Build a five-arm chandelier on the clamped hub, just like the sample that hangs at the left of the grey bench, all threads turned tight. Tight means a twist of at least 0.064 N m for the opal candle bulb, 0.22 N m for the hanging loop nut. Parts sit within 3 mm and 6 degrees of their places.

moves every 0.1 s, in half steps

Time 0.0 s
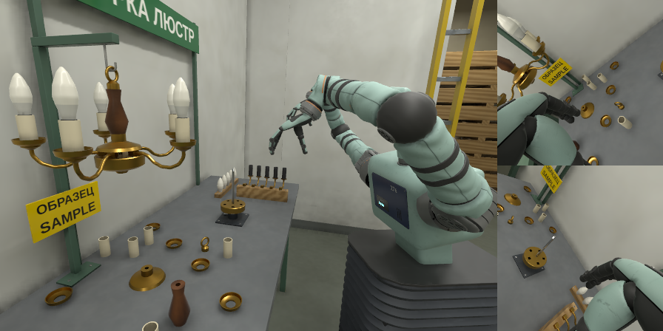C514 R559523532500600500400500497080t513490603i518589604m503590605e620534564 L530536429500600500600500503081t513510603i518411604m503410605e569506357

R504496498 L502498498
B503501497
B513505491
L500498496 B525509482
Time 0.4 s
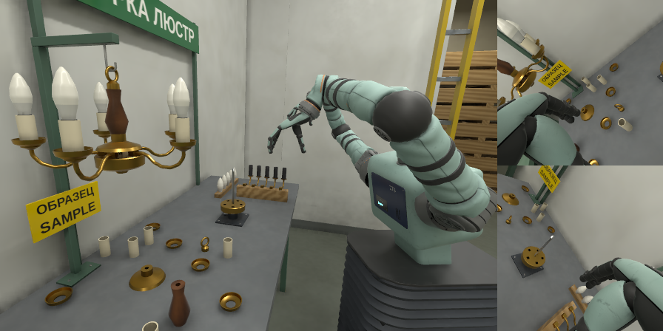C514 R559522533499600500400499499080t513490603i518589604m503590605e619534563 L528535430500600500600500501081t513510603i518411604m503410605e566507358

B536512473
B545515466
B553518461
B557519458
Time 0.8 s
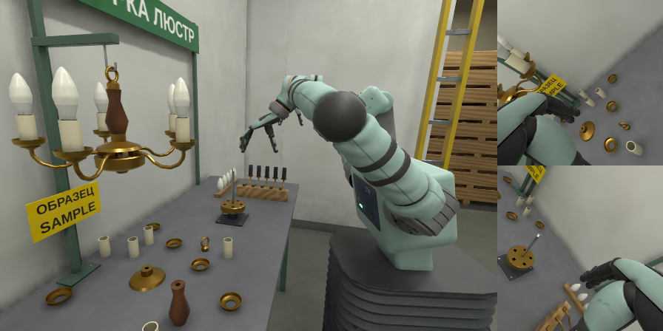C514 R548523534500600500400500510080t513490603i518589604m503590605e613533559 L505536436500600500600500490081t513510603i518411604m503410605e539507359

L504496500 B558519457
R506496499 B557519458
B553518461
B546516466
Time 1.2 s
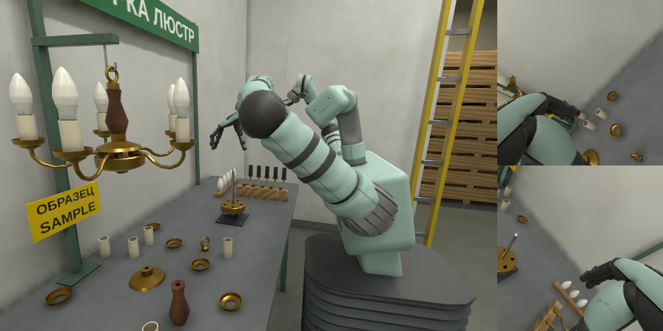C514 R536523538500600500402500522080t513490603i518589604m503590605e605534554 L482536445500600500598500478081t513510603i518411604m503410605e506506366

B537513473
B525509482
B513504491
hold
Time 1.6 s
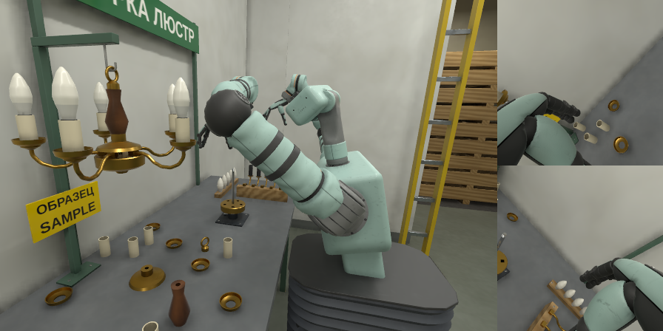C514 R532523539500600500404500526080t513490603i518589604m503590605e601534552 L473536449500600500596500474081t513510603i518411604m503410605e491506370

hold
hold
hold
hold
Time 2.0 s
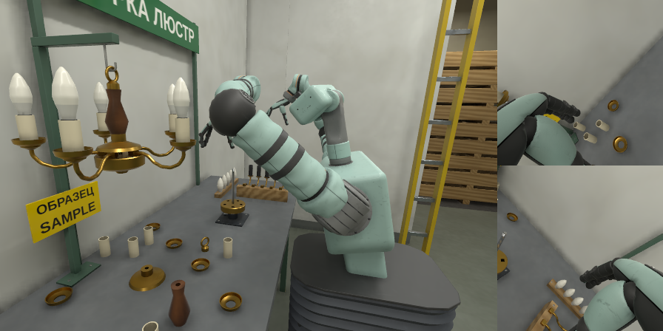C514 R533523540500600500404500526080t513490603i518589604m503590605e600534552 L474536450500600500596500474081t513510603i518411604m503410605e491506370

hold
hold
hold
hold
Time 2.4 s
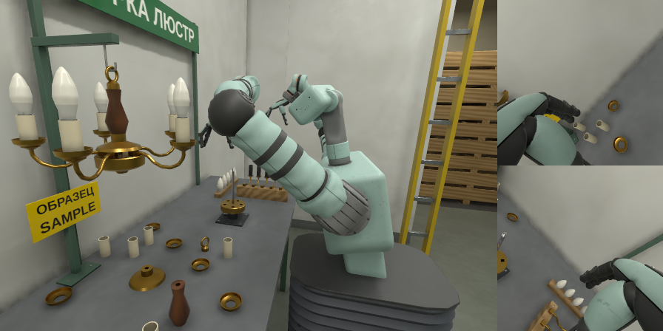C514 R533523540500600500404500526080t513490603i518589604m503590605e600534552 L474535450500600500596500474081t513510603i518411604m503410605e491506370

hold
hold
Li501500500
Lm501500500
Li502500500m502500500
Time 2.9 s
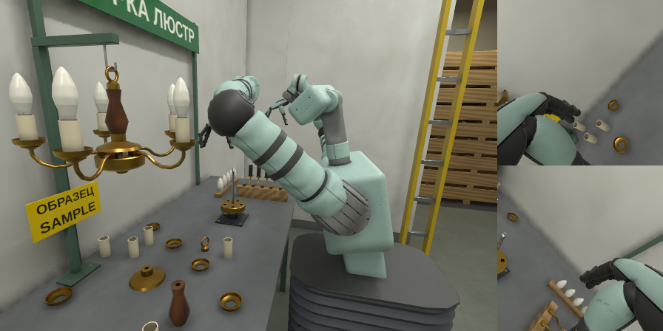C514 R533523540500600500404500526080t513490603i518589604m503590605e600534552 L474536450500600500596500474081t513510603i518411604m504410605e491506370

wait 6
Ri501500500
Rm501500500
Ri502500500m502500500
hold
hold
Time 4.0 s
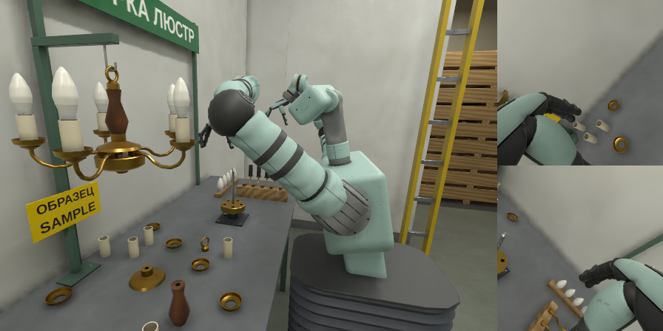C514 R533523540500600500404500526080t513490603i520589604m505590605e600534552 L474536450500600500596500474081t513510603i520411604m505410605e491506370

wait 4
R500498498
R496500500498502500500
R494502505496504500500
R491506509496506500500
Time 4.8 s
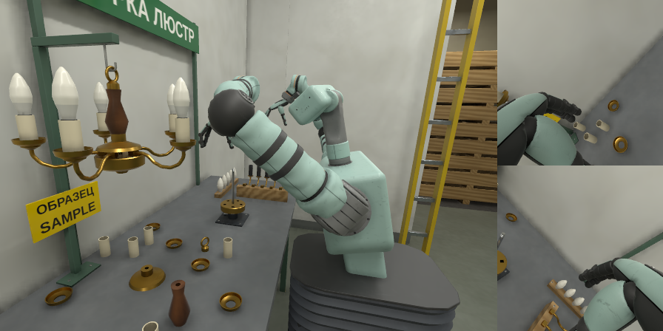C514 R532523541500600498404501528080t513490603i520589604m505590605e600534552 L474536450500600500596500474081t513510603i520411604m505410605e491506370

R487508511496506498500e490508505
R485510512494508499500e488508505
R481512514494510501500e492506503
R480516518494510499500e492506503
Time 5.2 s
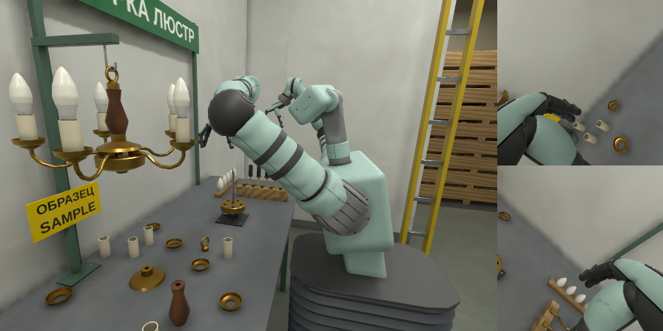C514 R528527544500600494406503534080t513490603i520589604m505590605e599535553 L474536450500600500596500474081t513510603i520411604m505410605e491506370

R476520523494512499500e488508505
R472522525494514501500e488508505
R473524527494514501500e488508505
R471526531494514499500e488508505
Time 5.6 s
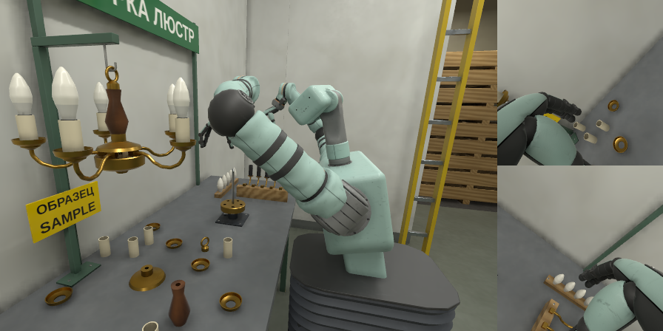C514 R522532550501599488410506542080t513490603i520589604m505590605e597537554 L474536450500600500596500474081t513510603i520411604m505410605e491506370

R469526533494516499500e488504503
R468530536494518501500e488504503
R468532538496518500500e485508506
R470532541498518500500e483508506
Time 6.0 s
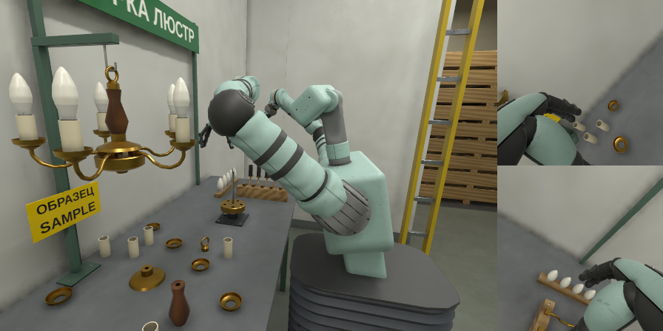C514 R514539558500599483416509553080t513490603i520589604m505590605e594538555 L474535450500600500596500474081t513510603i520411604m505410605e491506370

R470534543498520500500e484504504
R473534545500520500500e484502504
R477532547502518500500e486502503
R479534548502518500500e488498501
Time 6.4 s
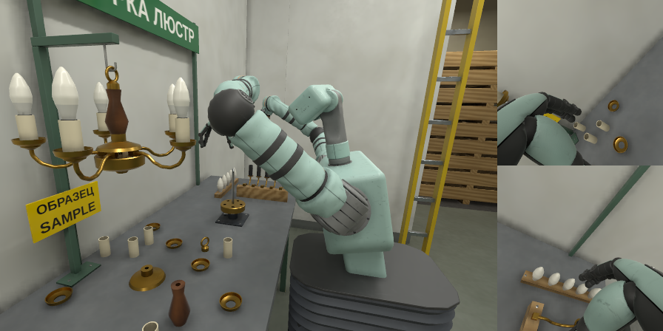C514 R508547569498598482424510564080t513490603i520589604m505590605e591539556 L474535450500600500596500474081t513510603i520411604m505410605e491506370

R483534550504520500500e486500501
R487530550506520499500e486502503
R491530549506518499500e488500503
R495528549506516499500e490498501
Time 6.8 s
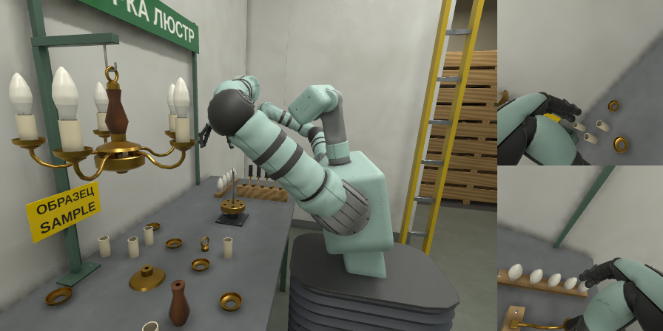C514 R504555580497599485434510575080t513490603i520589604m505590605e588538556 L474535450500600500596500474081t513510603i520411604m505410605e491506370

R499528548508516499500e488498501
R501524546508516499500e488502503
R503522544508514497500e490500501
R506522542508512497500e490500501
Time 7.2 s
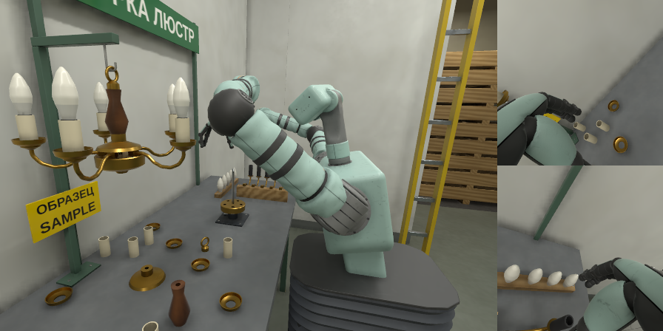C514 R503561592497599490443507582080t513490603i520589604m505590605e587537556 L474535450500600500596500474081t513510603i520411604m505410605e491506370

R510518537510512497500e492502501
R510516535508510497500e494500501
R509512531508510499500
R511510527508508499500
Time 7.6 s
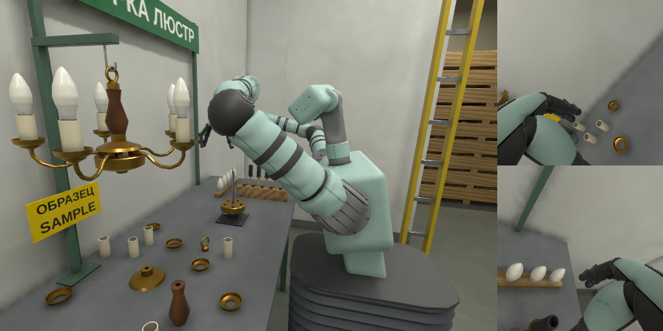C514 R505565600498600495450503587080t513490603i520589604m505590605e586537556 L474535450500600500596500474081t513510603i520411604m505410605e491506370

R512510523506506497500
R510506517504506498500
R507504513504504500500e494496499
R507502509504502500500
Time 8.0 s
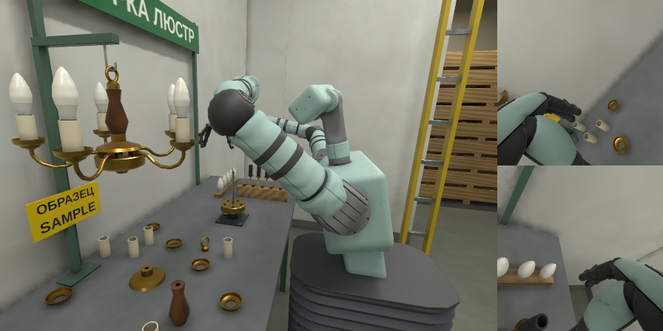C514 R507568605500600499454501589080t513490603i520589604m505590605e586537556 L474536450500600500596500474081t513510603i520411604m505410605e491506370

R504498504
R504498500502502500500
hold
hold
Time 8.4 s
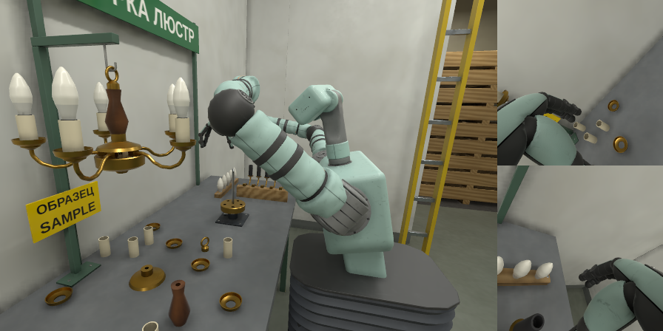C514 R507569606500600500455500589080t513490603i520589604m505590605e586537556 L474536450500600500596500474081t513510603i520411604m505410605e491506370

hold
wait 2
R502492496
R501492494
hold
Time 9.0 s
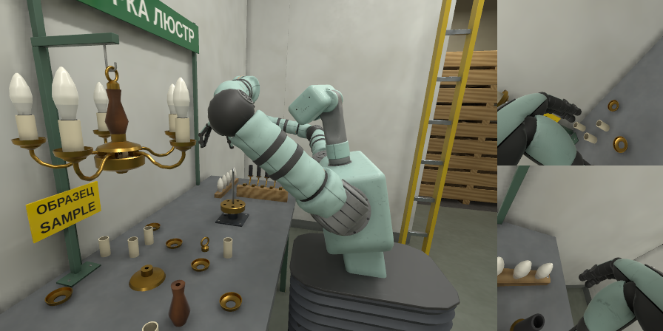C514 R507568606500600500455500589080t513490603i520589604m505590605e586536556 L474536450500600500596500474081t513510603i520411604m505410605e491506370

hold
R502504498t500501500i500497501m500499500 L509500487t500499500i500503501m500501500
R502514498t500506501i500491501m500493500 L518502476500502500500t500494501i500509501m500507500
R504530496t500511501i500486501m500488500 L530506457500504500500t500489501i500514501m500512500
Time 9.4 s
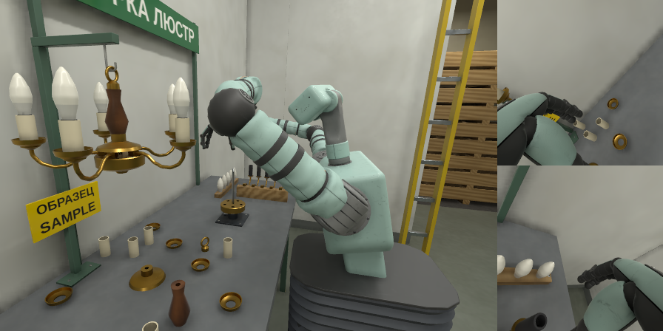C514 R507571606500600500455500589078t513493604i520582606m505586605e587537556 L477536446500600500596500473078t513507604i520418606m505414605e491506367

R504544498t500515501i500488500m500488500 L538512438500504500500t500485501i500512500m500512500
R504544498t500513500i500490500m500488500 L542518421500506500500t500487500i500510500m500512500
R502540498t500512500i500489500m500488500 L541524413500508498500t500490500i500504500m500510500
R502528498t500505500i500496500m500489500 L534528406500508498500t500495500i500504500m500505500
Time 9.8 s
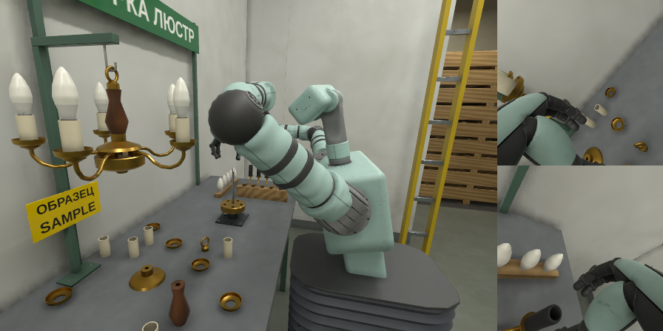C514 R507581606500600500455500589048t513509605i520568606m505570605e588537556 L485542429499600501595501468051t513492605i520429606m505429605e494508351

R502516496t500506500i500496500m500495500 L528528405498506498500i500500499m500501500
Rt500501500i500499500m500500499 L520528401498506498500t500492500i500504500m500503500
Rt500508499i500495499m500498499 L512526400498506498500t500499500i500502500m500502500
Rt500501500i500498500m500498500 L503526399498506498500t500494499i500504500m500504499
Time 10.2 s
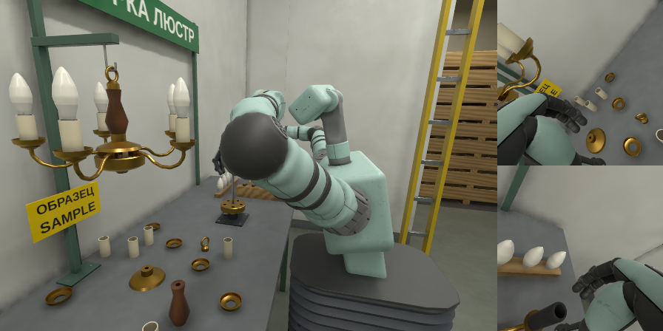C514 R508583606500600500455500589039t513514604i520565605m505566605e588538556 L488548408499600501593501463043t513488605i520432605m505431605e501516328

Rt500506500i500497500m500497500 L496524400498508498500t500503500i501500500m500501500
Rt501515497i499492499m500492499 L487520399498508498500i500499500
Rt500499500i500501500m500499500 L483516399500506498500m500499500
Ri500502500 L479512400500506500500m500499500
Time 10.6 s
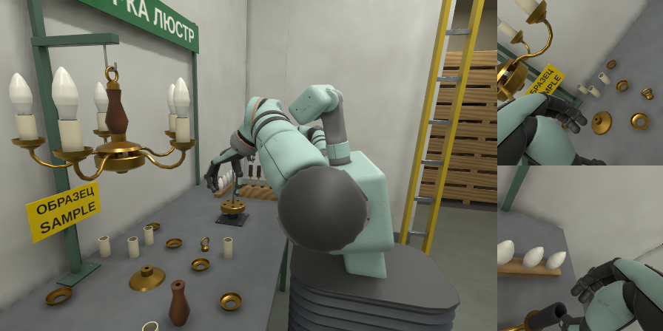C514 R507583606500600500455500589029t513520604i519562605m505562604e588538556 L485553387500600501591500458045t513490605i520431605m505432605e518529308

Rm500504501 L476508402498506500500
L472504402498506500500
R500498500t500499500 L470500403498506500500
L468496405498506500500e553526486
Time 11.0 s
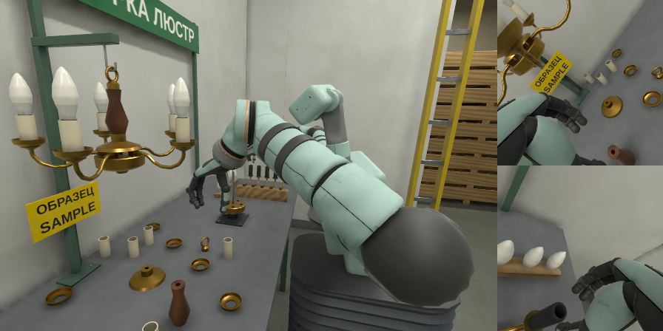C514 R507583606500600500455500589038t513514604i520564605m505565605e588538556 L479554365500600501589500454046t513490605i520431605m505431605e539537299

L467492411498506500500e531522491
L468490423498506500500
L474488440498506502500
L482490460
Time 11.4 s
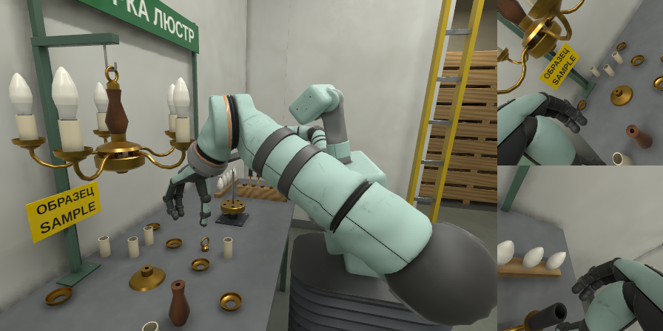C514 R507583606500600500455500589037t513514604i520564605m505565605e588538556 L472552350500600501586500450046t513490605i520431605m505431605e544540298

L488492477
L495496490
hold
hold
hold
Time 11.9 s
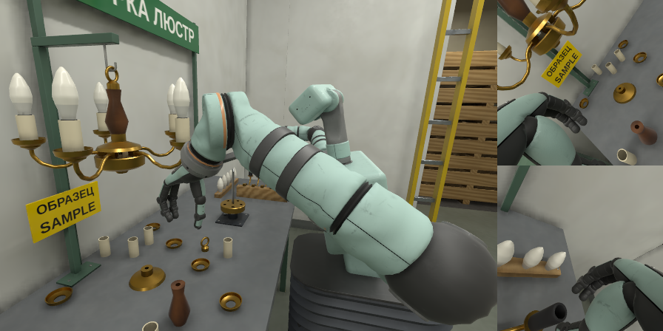C514 R507583606500600500455500589037t513514604i520564605m505565605e588538556 L471552348500600500586500450046t513490605i520431605m505431605e544540298

hold
L502496498
R502498500 L504494498
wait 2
R502496500
hold
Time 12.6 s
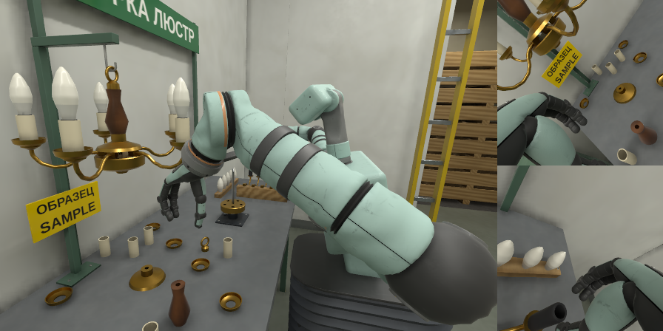C514 R507583606500600500455500589037t513514604i520564605m505565605e587538556 L471552348500600500586500450046t513490605i520431605m505431605e544540298

R502498500
R502510498
R500526498
R500542498
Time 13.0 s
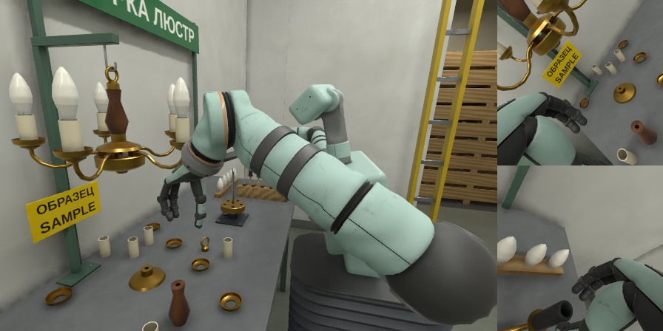C514 R507587606500600500455500589037t513514604i520564605m505565605e587538556 L471552348500600500586500450046t513490605i520431605m505431605e544540298

R502552500
R502546500
R502534498500498500500
R502518498
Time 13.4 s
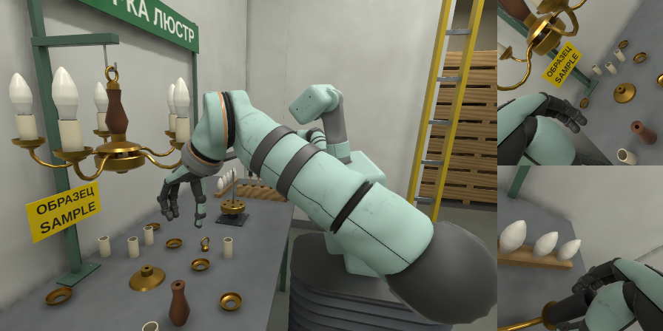C514 R507597606500600500454500589037t513514604i520564605m505565605e586540557 L471552348500600500586500450046t513490605i520431605m505431605e544540298

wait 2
Rt500503500i500498500m500497500
Rt500505500i500495500m500495500
Rm500495500
Rt500504500i500495500m500495500
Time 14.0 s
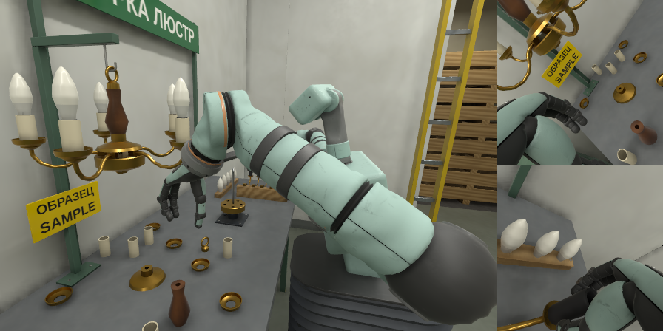C514 R507597606500600500454500589030t513518604i520560605m505561605e586540557 L471552348500600500586500450046t513490605i520431605m505431605e544540298

Rt500504500i500495500m500495500
Rm500495500
Rt500504500i500495500m500495500
Rt500504500i500495500m500495500
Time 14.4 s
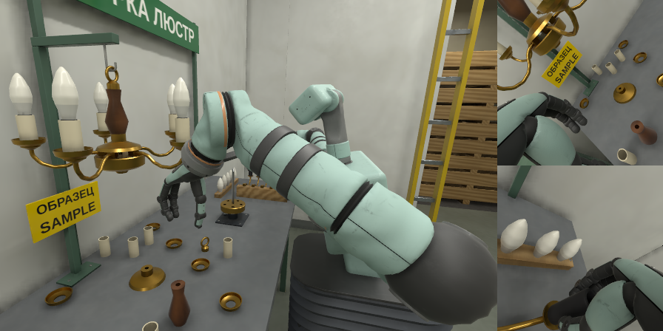C514 R507597606500600500454500589021t513521604i520555605m505555605e586540557 L471552348500600500586500450046t513490605i520431605m505431605e544540298

Rt500502500i500499500m500495500
Rt500501500i500499500m500499500
Rt500507498i500496498m500498498
Rt501513496i499493498m500495497
R502496498t501512497
R502492498
R502484500i499493498
